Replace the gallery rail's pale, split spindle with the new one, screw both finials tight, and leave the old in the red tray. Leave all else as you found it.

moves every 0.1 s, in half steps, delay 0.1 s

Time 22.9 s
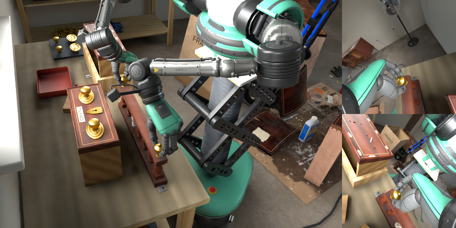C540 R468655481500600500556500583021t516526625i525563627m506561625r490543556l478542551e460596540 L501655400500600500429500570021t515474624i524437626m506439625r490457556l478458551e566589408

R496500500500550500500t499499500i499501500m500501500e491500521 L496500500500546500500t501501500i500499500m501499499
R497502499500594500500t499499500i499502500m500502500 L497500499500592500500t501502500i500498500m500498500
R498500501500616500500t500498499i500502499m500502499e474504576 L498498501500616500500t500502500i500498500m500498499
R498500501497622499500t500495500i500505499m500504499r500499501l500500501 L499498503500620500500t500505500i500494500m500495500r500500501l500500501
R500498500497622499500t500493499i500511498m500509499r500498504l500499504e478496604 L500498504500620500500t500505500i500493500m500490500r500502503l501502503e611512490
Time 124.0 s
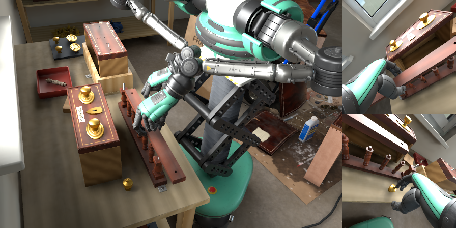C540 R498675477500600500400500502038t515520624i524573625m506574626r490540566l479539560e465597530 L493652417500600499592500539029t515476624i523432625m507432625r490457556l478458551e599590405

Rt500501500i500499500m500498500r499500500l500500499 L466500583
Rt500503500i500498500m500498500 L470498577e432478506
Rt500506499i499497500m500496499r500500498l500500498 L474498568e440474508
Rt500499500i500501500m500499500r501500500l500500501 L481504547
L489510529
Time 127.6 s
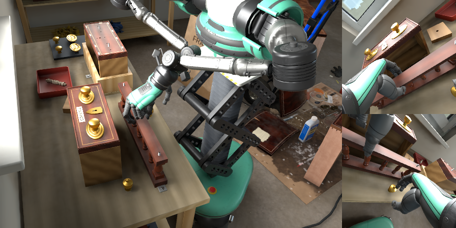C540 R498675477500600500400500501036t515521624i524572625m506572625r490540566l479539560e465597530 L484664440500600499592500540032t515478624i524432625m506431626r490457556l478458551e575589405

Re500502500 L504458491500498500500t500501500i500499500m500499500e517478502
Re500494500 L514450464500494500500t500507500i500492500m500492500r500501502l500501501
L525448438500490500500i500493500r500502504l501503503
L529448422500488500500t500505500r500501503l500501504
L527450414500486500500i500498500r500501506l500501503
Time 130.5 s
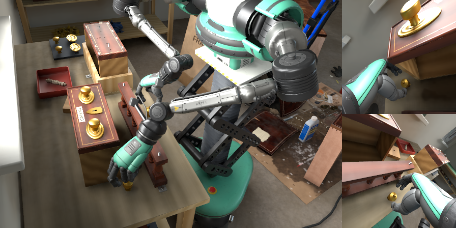C540 R491676475500600500413500549044t515517624i524576625m506576625r490540566l479539560e467603527 L479676390500600500577500564045t515483624i524424625m507423626r490460566l479461559e577595404

R498534501t500503500i500499500m500499500l500500499 L499534498t500499500i499500500m500499500
R500520500t501509498i499496499m500496498r500500498l500500498 L500520500t500495500i500502500m500502500
R501506502498502501500t500501500i500499500m500499500r499500500l501500500 Lt500499500m500501500
Rt500507499i499495500m500495499r500500499l501500499 Lt500496500i500502500m500503500
R500500500500500500500t500509498i500495499m500495499r500500497l501500497 Lt500490498i499505499m500506499r500500497l500499498
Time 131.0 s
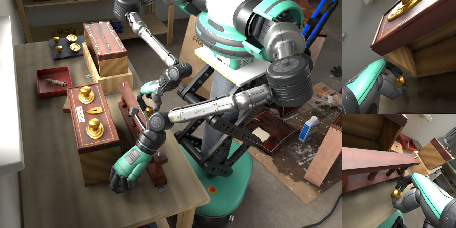C540 R491683475500600500413500549028t516526623i523570625m506570624r490540565l479539559e467607526 L479684390500600500577500564033t515477624i524429625m507429625r490460566l479461559e575598404

Rt501516496i499491498m500491498l501500497 Lt500496500i500504500m500504500r500500501l500499500
R500498500t502516495i499490497m500492497r500500497 Lt500497500i500504500m500504500r500500501l500500501
Rm500493498r500500497l500500498 Lt500502500i500498500m499500500
Rt501510498i499492499m500496499l500500498 Lt500492498i500502499m500503499r500500499l500500499
Rr500500497l500500498 Lt501483495i499505498m500506497r500500497l500500497
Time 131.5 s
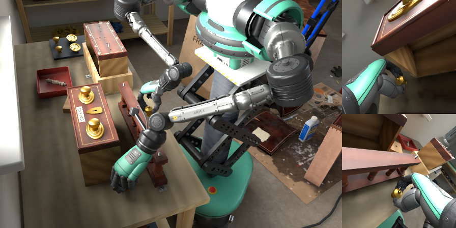C540 R491683475500600500413500549021t515530623i523568625m506565624r490540561l479539556e467607527 L479683390500600500577500564026t515474624i523433625m506433625r490460566l479461560e575598404

Rr500501497l500501498 Lt501481494i499508498m500509496l501500497
Rt501512497i499491498m500494499l500501498 Lt501484495i499508498r500500497l501499497
Lt501484495i499509498m499510496r500500497
Rt502513497r500501498l500501498 Ll500500498
Lm500510497r500500497l500500498
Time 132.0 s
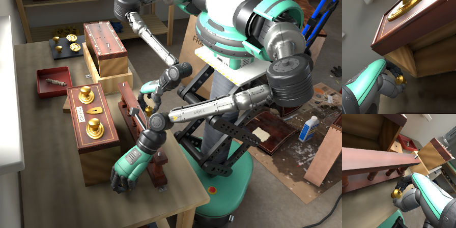C540 R491683475500600500413500549022t515529624i524567625m506564625r490541558l479540553e467607527 L479684390500600500577500564022t516470623i523433624m506434624r490460562l479460556e575598404

R500496500 L500496500
R500474500500494500500r499502499l500501499 L500486500t501483495m500509497r500499497l500499498
R501444502500486500500e491460509 L501472502
R503418501500464500500e487436521 L501464502500498500500e507480501
R501402502500440500500t502514496i499491498m500494498 L501458502500496500500r499499498l500499498
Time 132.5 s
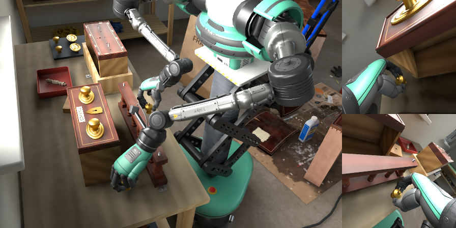C540 R491677475500600500411500545022t515529624i524567625m506564625r490543556l478542551e467603528 L479681390500600500577500564022t516471623i523434624m506434625r490459558l479459553e576597404

R500394500500426500500t502517495i499490497m500493497 L501450502500494500500
R498398501500420500500t502519494i499489497m500492497e481414568 L501446502500492500500
R492418502500408500500i498488497e478424591 L500442500500490500500r500499499
R487444505500396500500t502520494e472458617 L500442500500490500500
R481472506500390500500e470496630 L498440501500490500500
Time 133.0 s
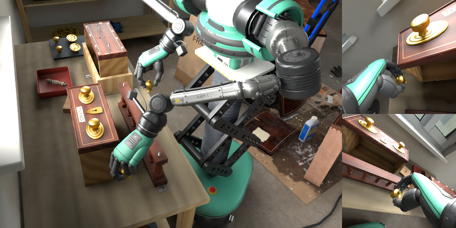C540 R490652475500600500403500477021t516529624i524566625m506564625r490543556l478542550e461582544 L479668390500600500573500569022t516471623i523434624m506434625r490458556l478458551e578592404

R479492507498390501500e476516633 L501444502501488497500
R478498506498396501500e486522622 L503444501500482500500
R479500507501404502500e495524597 L508452502500478500500
R481502506500410500500e499522572 L512462505500470500500
R481502504499418498500 L516474507500464500500
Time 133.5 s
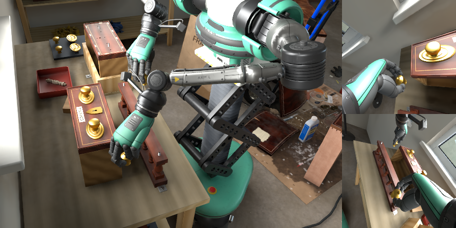C540 R485649477499600501464501407021t516529624i524567626m506564625r490543556l478542550e456584575 L480653390500600500562500578022t516471623i523434624m506434625r490458556l478458551e579587405

R481504504499424498500 L518488508499460498500
R480500502500424500500 L516488507499460498500
R481502504500424500500e494526494 L519496510502460499500
R483502503500422500500e491528480 L521498509502458499500e478488506
R483502503500412500500e490536462 L522500511500454500500e474486510
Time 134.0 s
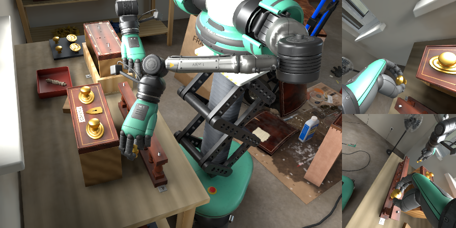C540 R480649478500600500536501407021t516529624i524567626m506564625r490543556l478542550e456590582 L484649393500600500530500595022t516471623i523434624m506434625r490458556l478458551e576584406

R480500505500402500500e490536441 L525498511500448500500
R480502505500394500500e494530423 L527500512501442497500
R481502506500388500500e499520409 L527500512501440497500
R481500506501386502500e506510400 L527500512500440500500
R480500505501388502500e514504398 L528500514500440500500
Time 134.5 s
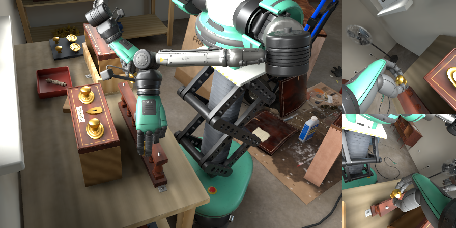C540 R475649479500600499596499472021t516529624i524567626m506564625r490543556l478542550e454598565 L491649396500600500481500598022t516471623i523434624m506434625r490458556l478458551e569582408

R478500506501388502500e520500404 L530500513502440499500
R478500506502388503500e524488413 L528498514502442499500
R481502506502394503500e527464430 L526500513502448499500
R481498504502402503500e531438441 L521498509502454499500
R486496503502432503500e523450464 L515498506499470498500e490492503
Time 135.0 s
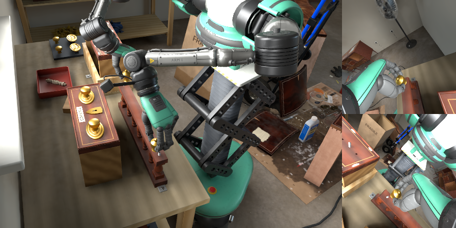C540 R470649480502600499574500567021t516529624i524567626m506564625r490543556l478542550e459595543 L498649399500600500433500575022t516471623i523434624m506434625r490458556l478458551e564583410

Re512476484
hold
L499500503502500499500
L500500500
hold
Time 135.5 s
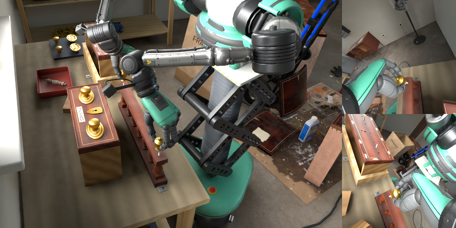C540 R468649480501600500552500586021t516529624i524567626m506564625r490543556l478542550e462589538 L500649400501600500424500565022t516471623i523434624m506434625r490458556l478458551e562583410

R503506501501498502500 L502506499
R504516503 L502516499499500503500
R503520501 L502518499
R500516500 L500516500
R500514500 L500512500
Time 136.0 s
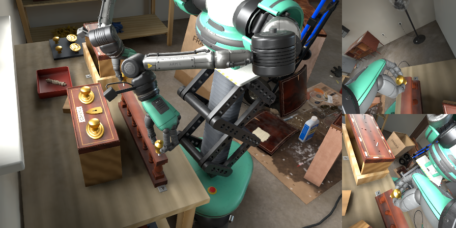C540 R468652480500600500551500586021t516529624i524567626m506564625r490543556l478542550e462590537 L500652400500600500424500565022t516471623i523434624m506434625r490458556l478458551e563584410

R501512502 L501510502
L501508502
R500502500
hold
hold
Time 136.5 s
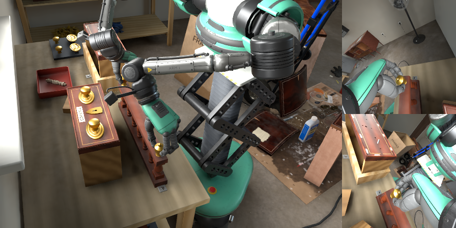C540 R468654480500600500551500586021t516529624i524567626m506564625r490543556l478542550e462591537 L500655400500600500424500565022t515471624i523434624m506434624r490458556l478458551e562585410

R503502501498500501500 L500500500
R503504501498508501500 L500504500500508500500
R500504500498550501500e489504522 L500504500500550500500
R497506499499594498500 L501502502500594500500
R497504499499616498500e472508569 L504502503501616502500e589490480
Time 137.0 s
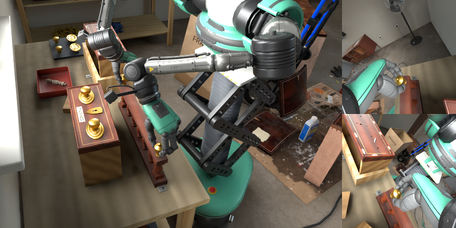C540 R468655480499600500563501578021t516529624i524566626m506563624r490543556l478542550e461592539 L500655400500600500434500575021t515471624i523435624m506435624r490458556l478458551e564584409

R497504499499622498500 L502502503500620500500
R497504502499622498500e476494601 L502502503500622500500
R497504502499622498500 L502502503500620500500e624544488
R497504502499620498500 L504502503501618502500
R497504504497616499500e502478606 L504502503501616502500
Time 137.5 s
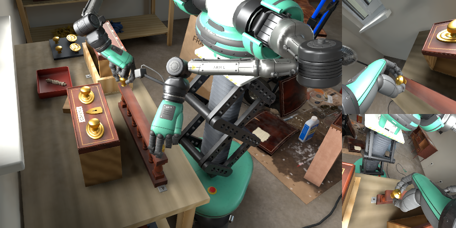C540 R467655480499600501598501480021t515529624i524566626m506563624r490543556l478542550e455591562 L501655400500600500536500593021t516471624i523434624m506434624r490458556l478458551e592587404

R497504504497606499500 L502502503498606501500
R497502504497594499500e516462565 L504502503499594503500e536520507
R499502503497584499500t503520493 L503502501501584502500
R499502503497572499500e521444525 L501502502501570502500
R501502502497560499500 L501500502500560500500
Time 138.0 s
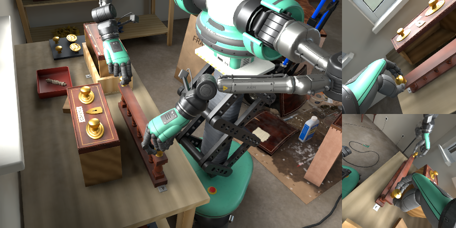C540 R467655481499600501549501413021t515529624i524566626m506563625r490543556l478542550e458582582 L501655400500600499594500533021t516470624i523434625m506434624r490458556l478458551e609595406

R501502502499554498500 L501500502502554499500
R501502502499552498500e529430479 L501502502502554499500
R502502503500552500500e525444479 L501500502502554499500
R504502503502552499500e509480488 L501502502502552499500
R503502501502552499500e492514498 L501502502502552499500
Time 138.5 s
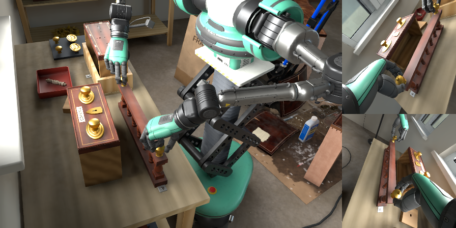C540 R467655482500600500492500400021t515529624i524566626m506563625r490543556l478542550e464566580 L501655400500600500597500474021t515470624i523434624m506434624r490458556l478458551e606596405

R501502502500554500500e483534503 L501502502500552500500
R501502502500558500500t505520494e477546497 L501502502500556500500
R501502502500582500500e472554474 L503502501499580498500
R502502503500606500500 L502502499499606498500
R504502503500618500500 L500502500499618498500e381500500
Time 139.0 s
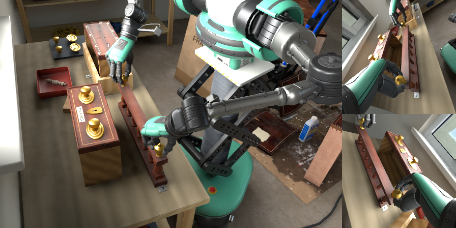C540 R467655482500600500439500420021t515529624i524566626m506563625r490543556l478542550e460575579 L501655399499600500568500427021t515470624i523434624m506434624r490458556l478458551e594595404

R503502501502622499500e508490379 L500502500499620498500
R503502501502622499500 L500502500499622498500
R503502501502622499500e521504387 L500504500498622497500e392498529
R503504501502622499500e525508401 L499504503498620497500
R503502501502612499500 L501502502498612497500
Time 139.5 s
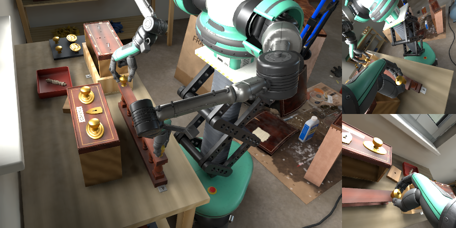C540 R468655482500600499402501518021t516529624i524566626m506563624r490543556l478542550e461575551 L501655399498600501465500406021t515471624i523435624m506435624r490458556l478458551e564595407

R503498501502572499500e514510455 L500498500498572497500t500481494m500507498
R501494502 L500494500
R501494502 L503492501497504499500
hold
hold
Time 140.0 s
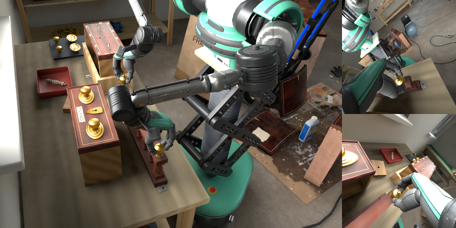C540 R468655482500600499425500566021t516528624i524566626m506563624r490543556l478542550e465576541 L501655399500600501422500437021t516471624i523435624m506435625r490458556l478458551e556594411

R498498501502494499500t502516495i499491497m500496498 L502498503499494498500t500486496i499505499m500505498
R496500497500480500500t501505498i500497499m500499499e501490506 L500500504500480500500t500495499i500502500m500502500
R496498497500442500500t500499500i500501500m500501500 L500500504500442500500t500501500i500499500m500499500
R496498497501404502500t501499500i500502500m500501500 L500500504500404500500t500501500i500498500m500498500e550502479
R499500498501384502500t501499500i500502500m500501500e483478581 L501502502500384500500t500501500i500498500m500497500
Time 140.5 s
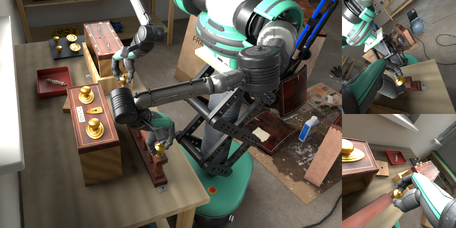C540 R468655482500600500413500550023t515527624i524566626m506564624r490543556l478542550e464574543 L501655400500600500436500423024t515474624i524435625m506435625r490458556l478458551e558595410

R502498499500382500500t500499500i500503500m500502500 L502500499500380500500t501501500i500497500m500497500
R503498501500382500500t499496500i500505500m500506500r500499501l500499501e483498608 L504498500501380502500t501504500i500495500m500495500r500501501l500501501e615500477
R502498503498382501500t499494500i500505500m500509500r500499502l501497503 L503496501501380502500t501505499m500495500r500503503l501502503
R502498503498386501500t499495500r500498506l500499504e493518610 L501496502501382502500t500504500i500497501r500502506l500502505
R501500502498392501500t499498500m500503501r500499504l501499503e501514591 L500498500501388502500i500498500
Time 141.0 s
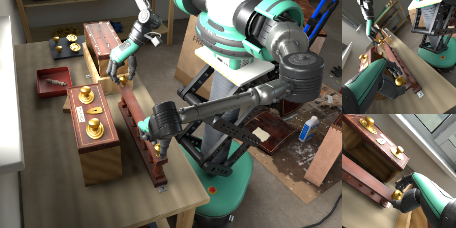C540 R467655481500600501415500447034t516522624i524572626m506570625r490542557l478541551e460573569 L501655400501600499537499407034t515478624i524429625m506429625r490459557l478460552e583595403

R498500501500406500500r500497504l501500506e507500562 L500498500502404503500i500499501r500500503
R498500501500422500500r500499505 L500498500502422503500i500499500m501499500r500500502l501500502
R499498498500432500500 L500498500501432502500r500500502
R497498499498436501500r500501503e493530520 L500500500499434503500r500500502l501500502
R497500499497436499500l500500501e483562519 L500498500499434503500r500500502l500500502
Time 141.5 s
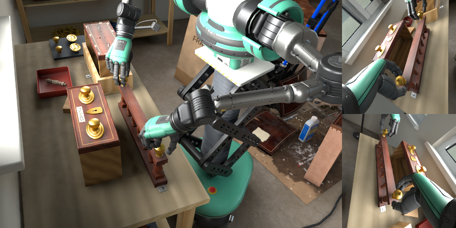C540 R468655481499600501482501402038t515520624i524573626m506573626r490540564l479539559e461574583 L501655400501600500594499465038t515480624i524427625m506427625r490460563l479461557e603596405

R498500501500432500500r500500501 L499498503500432500500r500500502
R497502502500430500500 L499500503502432499500r500500502l500500502
R498502501500426500500 L500500500500426500500
R500502500501416502500 L501500497500416500500
R502500499501408502500 L499498498500408500500
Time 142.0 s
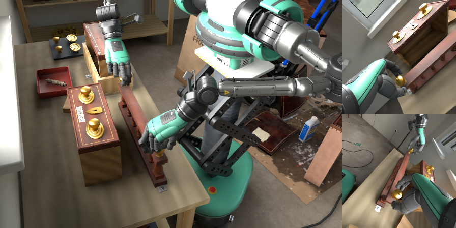C540 R467655481500600500544500410038t515520624i524573626m506573626r490540566l478539560e457589584 L501655400500600500596500528038t515480624i524427625m507426625r490460566l478461560e609596406

R502500499500396500500e488528417 L499500498502396499500
R500500500500386500500 L499502498502386499500
R499500498501382502500e503512391 L499502498499380498500
R502502499501380502500 L499500498499380498500
R502500499501380502500e520498392 L500498500499380498500
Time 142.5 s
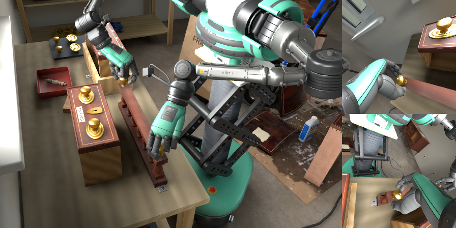C540 R467655481500600499599500486038t515520624i524573626m506573626r490540566l478539560e454596562 L501655400499600501530499595038t515480624i524427625m507426625r490460566l478461560e591591404

R500500500502382503500t500503500i500496500m500496500 L501500502501380497500t500497500i500503500m500503500e391492515
R500500500503382505500t500505500i500494500m500494500 L501500502501380497500t500495500i500504500m500504500
R500500500502392503500t500505500e528472436 L501500502503392496500i500504500e419494523
R500500500502434503500t500504500i500494500m500494500 L501500502501436497500t500496500i500504500m500504500
Rt500504500i500494500m500494500 L500496500500478500500t500496500i500504500m500504500
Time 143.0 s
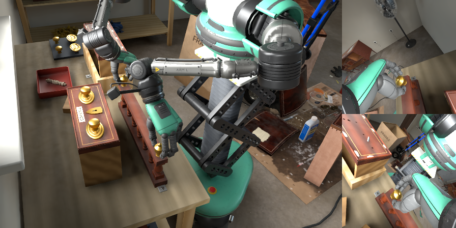C540 R468655481501600499566500575031t515523624i524569626m506569626r490540566l478539560e460594540 L501655400499600500437500578032t515477624i524430625m507429625r490460566l478461560e565589408

Rt500504500i500494500m500494500 Lt500499500i500504500m500504500
Rt500499500i500499500m500497500 L501500502t500501500i500504500m500504500
Rt501509498i499496498m500496498r500500499l500500499 Li500505500m500504500
R499500498t501517495i498492497m500493496r500500497l500500497 Li500499500m500504500
Rt502523493i498489496m500490495l501500497 Lt500494499i500502499m500501499l500500499
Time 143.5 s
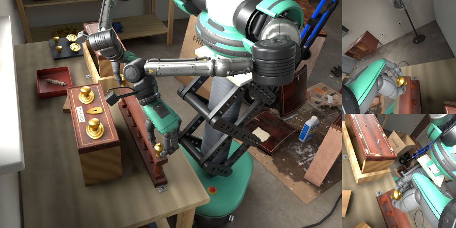C540 R468655481500600500551500586024t515525625i524565626m506564626r490540566l478539560e461593538 L501655400500600500424500565025t515476624i524436626m507435625r490460566l478461560e563589409

Rr500500497 Lt501486497i499505498m499504498r500500497l501500497
Ri498488497r500500497l501501498 Lt501480495i499509498m499507497
Rl501501498 Lt501486496i499507498m500506497r500500497
Rr500500497l500500498 Lt501486497i499508498m500507498r500500497l501500497
Rr500501497l500500498 Lr500500497
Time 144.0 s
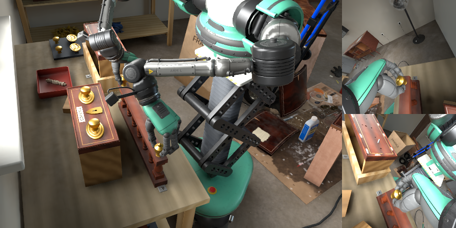C540 R468655481500600500551500586021t515528624i523565626m506563625r490540561l479540555e461593538 L501655400500600500424500565022t515473624i524436625m506436625r490460563l479461557e563589409

R498498501500530500500 L500500500500530500500t501485496r500500497
R498500501497578499500i499488496r500501498l500501498e483502535 L500500500500578500500t501484496i498508498r500500497l500500498e548486487
R498500501497610499500 L501500502500610500500m500507497l500500498
R498498501500620500500r500501498l500501498e474500584 L501500502500620500500t501483495i498509497m500508497r500499497l500500498e595496481
R498498501499620498500 L501502502500620500500t501481494i499511496m500509496l500499498
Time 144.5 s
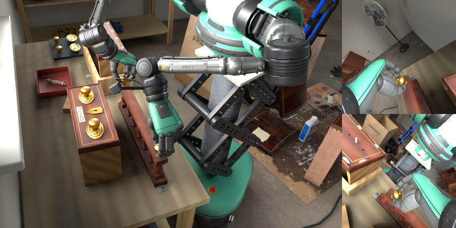C540 R468655481499600500585501552021t514528624i524564625m506563625r490541558l478541553e458593545 L501655400500600500463500593022t516473624i523436625m506436625r490460559l479461554e573587406

R498498501499620498500e482494607 L502500503498620501500t501480493
R498498501497620499500t505521494m499489496r499501499 L502500503498618501500t501480494r499499499
R499498503497618499500e500480606 L502500503501616502500t500481494l500499499
R499498503497610499500 L502500503501608502500
R499498503497598499500e513462573 L502500503501596502500i498512496r500498499l500499499
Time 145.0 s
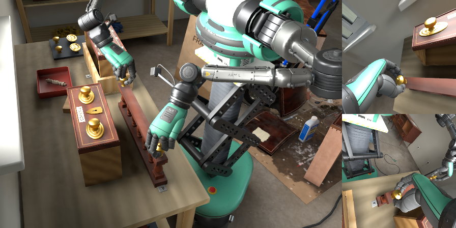C540 R468655481499600501585501448021t514528624i525564625m506563625r490542556l478541551e455591572 L501655399501600500566499575021t516472624i524435625m506436625r490459557l479459552e601593405

R499498503497590499500 L501500502501588502500
R502496503497578499500 L501498502501578502500
R504496503497564499500e520442516 L501498502501564502500
R503496501497556499500 L501498502501556502500
R503496501500554500500 L501498502500556500500
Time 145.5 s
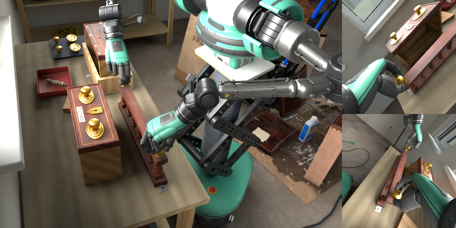C540 R467655481500600500524500403021t515528624i525564625m505563625r490542556l478542551e459579584 L501656400500600500600500507021t514472624i524436625m506435625r490457556l478459551e608596406

R504496503500556500500e522446486 L501498502500556500500t503482495m499511496
R505498502500558500500e506484494 L501498502500558500500
R505498502500558500500e491518500 L501498502500558500500
R503498501500558500500e483536498 L501500502500558500500
R503498501500568500500e477550488 L503500501500568500500
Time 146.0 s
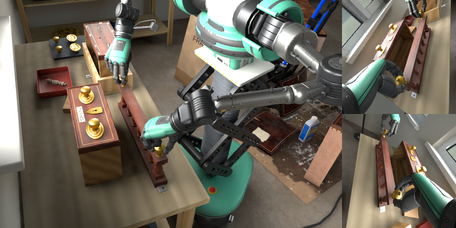C540 R467655481500600500472500404020t514528624i525564625m505563626r490542556l478542551e462571582 L501655400500600500590500456021t515472624i524437625m505436625r490457556l478459551e602596405

R503498501500592500500 L503500501499592498500t503480494m501509496e418492493
R503498501500612500500e489508415 L503500501499612498500
R502498499500620500500e498498391 L503500501500618500500
R502498499500620500500 L503500501500620500500e384502515
R502498499502620499500e518496385 L503500501500620500500
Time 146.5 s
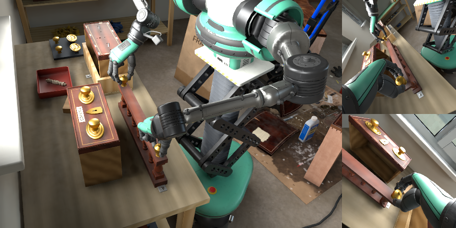C540 R467655482501600499409501459020t514528624i525564625m505562625r490542556l478542551e458577567 L501655400500600500525500403021t515473624i524437625m506436625r490457556l478459551e580596404

R502498499502622499500t505521493i497488496m501491496r500501500e523504393 L501500502499620498500
R503498501503622501500e525510406 L501502502497620499500
R503498501503600501500t504513497i498493498m500494498e527498430 L501500502497600499500t500487497i498506499m500505499
Rt500502500i500499500m499499500r500499500 Lt499498500i500501500m500501500
R500496500500488500500t499499500i501501500m499501500 L503500501499488498500t498501500i500499500m500499500
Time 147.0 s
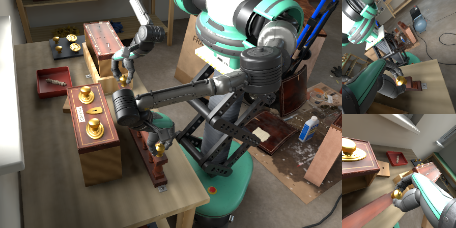C540 R467655482500600499416500554021t515527624i524564625m506563625r490543556l478542551e464577542 L501655400499600501433500426021t517473624i524437625m506437624r490457556l478459551e557595410

R500498500500432500500t500499500i501501500m500501500e494478538 L502500499499432498500t498501500i500499500m500498500
R502498499501396502500t500499500i500502500m500502500 L502500499499396498500t499501500i500498500m500497500e558504477
R502498499501382502500t500498500i500503500m500502500 L502500499500382500500t500501500i500497500m500497500
R503498501501382502500t500494500i500507500m500509500r500499502l500499501e481490600 L503498498498380501500t500505499i500493500m500493500r500501502l500501502e603498472
R501498502501382502500i500507500m501509499r500499504l501497503 L502496499498380501500m500493500r500501504l500501503
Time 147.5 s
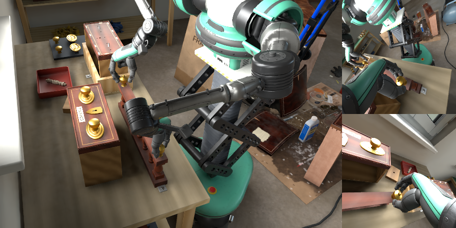C540 R467655481500600500400500503027t514524625i525567626m505566626r490542556l478541551e462572553 L501656400500600500480500402027t515476625i525434625m506434625r490457556l478459551e567596406

R501498502500384500500t501497500i499505500m501506500l501498505e490510613 L502496499501382502500t500503499i499495500l501502506e619496491
R502500503500388500500m501502500r500499506l501499503 L502498499501386502500r500501506l500500504
R501498502500394500500l500500502e503512583 L500498500499392503500t500499500r500500504l500500502
R498500501500412500500r500500504l500500502e509498552 L500498500500408504500r500500503l500500502
R497498499497428499500r500500502 L500496500500426504500r500500502
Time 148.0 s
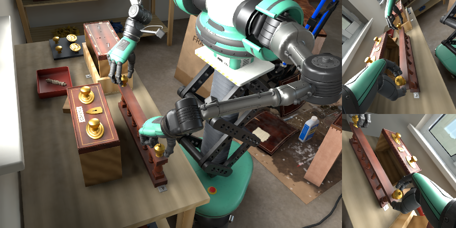C540 R468655482500600501449501414039t515520625i524573626m506574626r490540563l479539556e460574579 L501656400502600500575499434038t515480624i524427625m507427625r490459563l478460556e595595404

R497500499499434498500r500500502l501500502 L500498500501434502500
R495500498500436500500l501500502e488538520 L500498500500434500500r500500502l500500502
R496500500498434501500e480570518 L501500502500432500500r500501501
R497500504500432500500 L499498503499432503500r500501501l501500501
R499502503501430502500l500500501 L498498501500432500500r500501501
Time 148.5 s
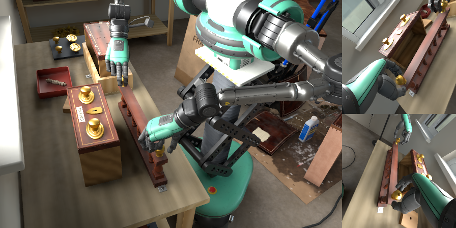C540 R468655481500600500510500400039t515520625i524573626m506574626r490540566l479539559e459581586 L501655400501600500600499494037t515479624i524427625m507427625r490459565l478460559e608596406

R500500500501424502500 L500498500500424500500l501501501
R501500497500416500500 L500500500500416500500
R499500498500408500500 L499500498500408500500e461480492
R500502500500396500500 L499500498502396499500
R500502500501386502500e496516399 L499500498500386500500
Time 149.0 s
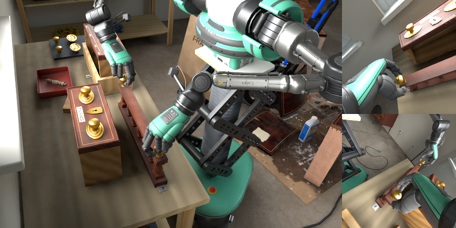C540 R467655481500600500574500433039t515520625i524573626m506574626r490540566l479539560e455594577 L501655400500600500579500562037t515479624i524427625m507427625r490460566l479461560e605595405

R502502499501382502500 L499502498499382498500e389468494
R501500497501380502500 L499500498499380498500
R502500499501380502500e521500399 L500498500501380497500e384482510
R500500500502382503500t500505500i500495500m500495500 L501500502501380497500t500497500i500503500m500504500
R500500500502382503500t500506500i500494500m500494500e529484422 L501500502501380497500i500504500e405502519
